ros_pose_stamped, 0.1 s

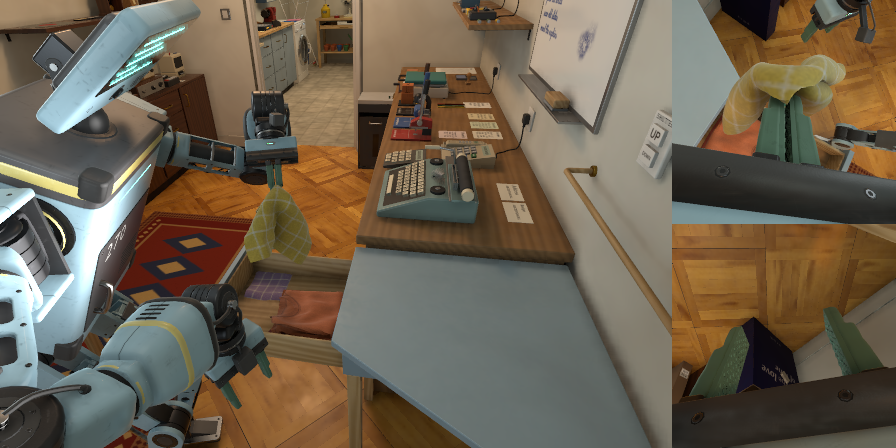R 386 -269 810, 17 -4 -98, 69 72 9, 66. L 443 22 1061, 6 -71 -70, -100 -9 0, 2. Base. Camera 546 -725 1459, 3 84 -55, 100 -5 -4
right_pose: {position: {x: 0.3859, y: -0.2694, z: 0.8104}, orientation: {x: 0.374, y: 0.923, z: 0.014, w: 0.087}}
right_gripper: {position: 0.0657}
left_pose: {position: {x: 0.4426, y: 0.0217, z: 1.0614}, orientation: {x: 0.682, y: -0.622, z: 0.283, w: 0.260}}
left_gripper: {position: 0.0022}
base: {forward: 0.0000, left: 0.0000, turn_left: 0.000}

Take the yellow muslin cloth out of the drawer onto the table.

right_pose: {position: {x: 0.3857, y: -0.2694, z: 0.8102}, orientation: {x: 0.374, y: 0.923, z: 0.014, w: 0.087}}
left_pose: {position: {x: 0.4624, y: 0.0155, z: 1.0780}, orientation: {x: 0.685, y: -0.609, z: 0.297, w: 0.266}}
left_gripper: {position: 0.0000}
base: {forward: 0.0001, left: 0.0000, turn_left: 0.000}
